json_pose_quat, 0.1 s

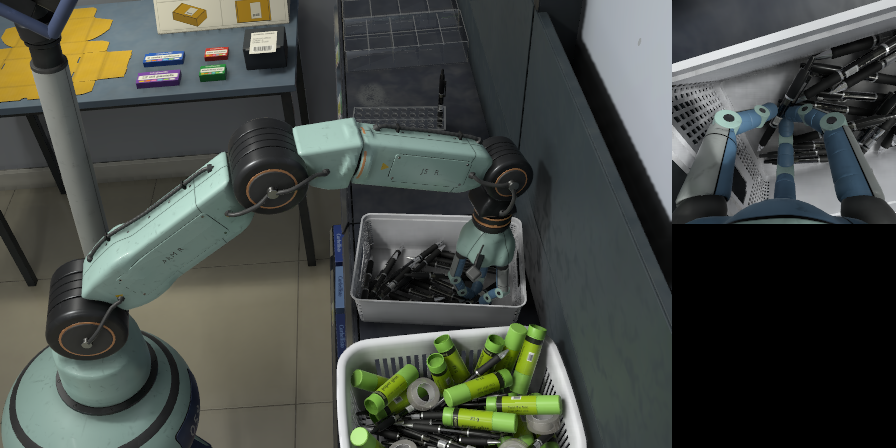R 586 95 21, -11 -10 -99, -63 78 -1, 7, tips 0 -17 147, 9 5 145, -5 6 146. Base. Camera 436 -744 1012, -6 72 -69, 100 1 -8
{"arm": {"position": [0.586, 0.095, 0.021], "rotation": [0.070, 0.330, -0.941, 0.030], "gripper": 0.007, "thumb": [0.000, -0.017, 0.147], "index": [0.009, 0.005, 0.145], "middle": [-0.005, 0.006, 0.146]}, "base": [0.000, 0.000, 0.000]}

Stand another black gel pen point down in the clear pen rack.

{"arm": {"position": [0.586, 0.095, 0.029], "rotation": [0.065, 0.330, -0.941, 0.027], "gripper": 0.000, "thumb": [0.000, -0.010, 0.144], "index": [0.006, 0.003, 0.143], "middle": [-0.001, 0.001, 0.143]}}
